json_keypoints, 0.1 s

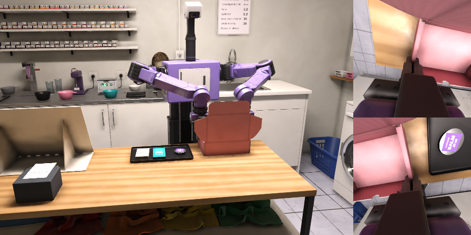R 514 -102 913, 1 -1 -100, -14 -99 1, 10. L 558 104 914, 1 2 -100, -14 -99 -2, 9. Base. Camera 1702 -527 1384, -93 24 -28, 26 97 -1
{"right": {"points": [513.5, -100.0, 1033.1, 516.5, -87.0, 912.9, 512.4, -116.3, 913.3]}, "left": {"points": [556.3, 101.6, 1034.2, 555.8, 90.0, 913.9, 559.8, 118.3, 914.5]}, "base": [0.0, 0.0, 0.000]}

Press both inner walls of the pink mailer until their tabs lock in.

{"right": {"points": [514.7, -99.5, 1027.9, 517.7, -87.7, 907.7, 513.6, -115.7, 908.2]}, "left": {"points": [555.8, 101.8, 1020.0, 553.9, 92.6, 899.7, 557.5, 118.2, 900.5]}, "base": [-0.2, 0.0, 0.000]}
